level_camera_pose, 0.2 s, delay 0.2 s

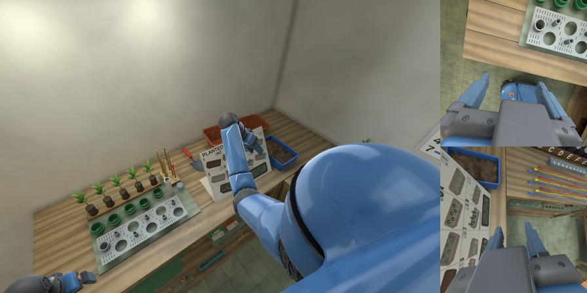R 166 618 633, 60 79 9, 63 -41 -66, 44. L -443 715 121, -16 97 20, 78 0 62, 94. Base. Camera 947, 0 68 73, 100 0 0
R542654408560579509563459434044 L389679280484597520578500562094 B500500500

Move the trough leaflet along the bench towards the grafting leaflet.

R542655408560579509563459434044 B503494507
